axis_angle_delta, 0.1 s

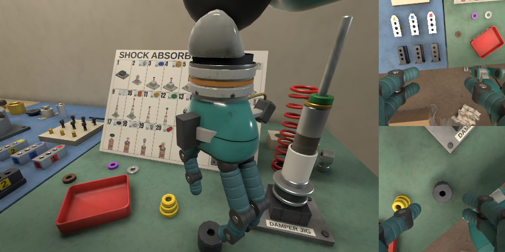R 360 69 87, 1 0 -100, -57 -82 0, 55, tips 0 -37 145, 12 35 147, -12 35 146. L 316 464 308, 0 0 -100, 0 -100 0, 60, tips 0 39 145, 12 -38 146, -12 -38 146. Base. Head 22 25. Camera 193 34 276, 84 34 -42, 37 -93 0

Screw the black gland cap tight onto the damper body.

right position: 0.0 0.0 -0.7; gripper: 5.0; thumb: 0.0 0.4 0.0; index: 0.0 -0.3 0.0; middle: 0.0 -0.3 0.0
left gripper: 6.0; thumb: 0.0 0.0 0.0; index: 0.0 0.0 0.0; middle: 0.0 0.0 0.0
base: 0.0 0.0 0.0
